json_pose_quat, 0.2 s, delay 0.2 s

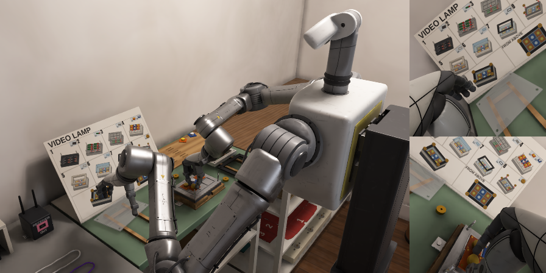R 493 61 68, 0 -1 -100, 100 0 0, 8, tips 16 33 134, 17 66 136, 7 48 68, -11 47 60. L 541 350 122, 0 0 -100, -100 0 0, 104, tips 8 20 127, 25 -123 129, 7 -122 130, -12 -123 125. Base. Camera -246 914 830, 56 -70 -45, -78 -63 1
{"right": {"position": [0.493, 0.061, 0.068], "rotation": [0.001, 0.708, 0.706, -0.004], "gripper": 0.008, "thumb": [0.016, 0.033, 0.134], "index": [0.017, 0.066, 0.136], "middle": [0.007, 0.048, 0.068], "ring": [-0.011, 0.047, 0.060]}, "left": {"position": [0.541, 0.350, 0.122], "rotation": [0.001, 0.706, -0.709, 0.000], "gripper": 0.104, "thumb": [0.008, 0.020, 0.127], "index": [0.025, -0.123, 0.129], "middle": [0.007, -0.122, 0.130], "ring": [-0.012, -0.123, 0.125]}, "base": [0.000, 0.000, 0.000]}

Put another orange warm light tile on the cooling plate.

{"right": {"position": [0.493, 0.060, 0.063], "rotation": [-0.048, 0.707, 0.705, 0.001], "gripper": 0.000, "thumb": [0.018, 0.050, 0.129], "index": [0.020, 0.048, 0.129]}, "left": {"position": [0.542, 0.350, 0.122], "thumb": [0.007, 0.020, 0.127], "index": [0.025, -0.124, 0.129], "ring": [-0.012, -0.124, 0.125]}}
